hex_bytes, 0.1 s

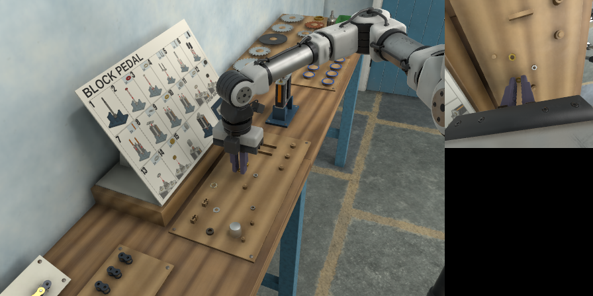R 1 612 710, 0 100 1, 90 0 -43, 11. Camera 643, -4 61 79, 100 7 0

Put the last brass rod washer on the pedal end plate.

89B806740800800800EA4
